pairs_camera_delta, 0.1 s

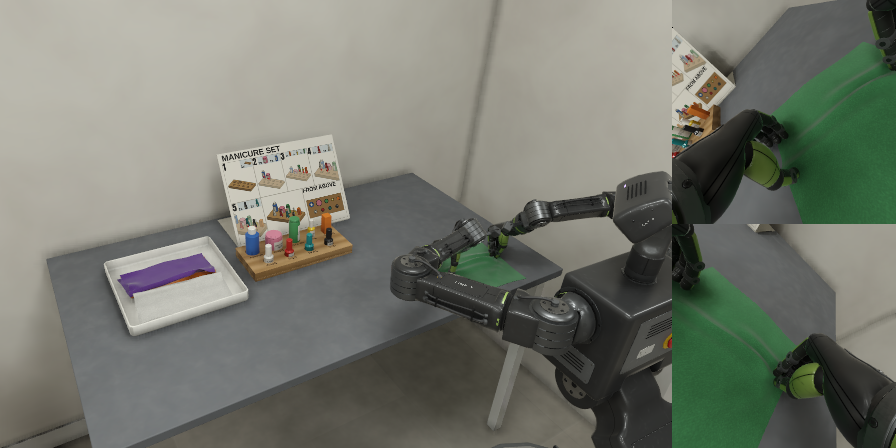R 512 94 1737, -5 86 51, -53 -46 71, 0, tips 15 39 125, 23 51 126, 3 50 125, -13 47 122, -27 49 109. L 330 137 1647, -5 86 51, 39 49 -78, 48, tips 15 -15 125, 21 -78 125, 4 -79 125, -13 -79 121, -27 -80 109. Base. Camera 967, 5 -86 -51

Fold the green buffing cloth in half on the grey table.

R: position x=+0 y=+2 z=+2 rotation rx=+0.0 ry=+0.0 rz=-0.1 thumb thumb_x=+2 thumb_y=+20 thumb_z=-8 index index_x=-3 index_y=-12 index_z=-5 middle middle_x=+1 middle_y=-4 middle_z=-2 ring ring_x=+0 ring_y=+0 ring_z=+0 little little_x=+0 little_y=+1 little_z=+0 | L: position x=+0 y=+2 z=+2 thumb thumb_x=+0 thumb_y=+1 thumb_z=+0 index index_x=+0 index_y=+1 index_z=+0 middle middle_x=+0 middle_y=+0 middle_z=-1 ring ring_x=+0 ring_y=+0 ring_z=+0 little little_x=+0 little_y=+0 little_z=+0 | base forward=+0 left=+0 turn_left=+0.0
